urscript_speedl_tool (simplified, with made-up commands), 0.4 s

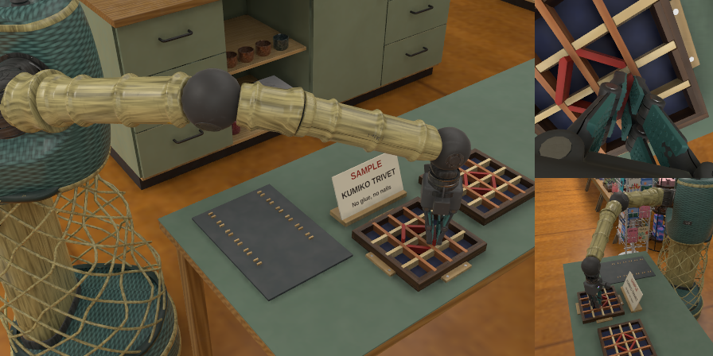R 345 941 1060, 2 100 4, 98 -1 -19, 7. Base. Camera 982, -2 59 81, 100 3 0

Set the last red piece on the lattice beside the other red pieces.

speedl(in_tool([-0.006, 0.001, -0.008, 0.00, -0.01, 0.00]), a=5)
rq_move(205)
set_base([0.000, 0.000, 0.002])
